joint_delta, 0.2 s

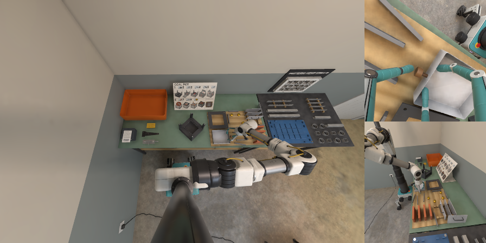R joints 38 91 -78 113 84 -49 -67, 329 -491 825, 0 19 -98, 3 98 19, 55, tips 0 -34 200, 30 17 199, -29 17 199. Torso joints 474. Base. Camera 33 -16 1974, 39 -2 -92, -7 -100 -1

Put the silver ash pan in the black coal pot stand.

R500500500500499501501492t500506500i495498500m505498500 B500500500
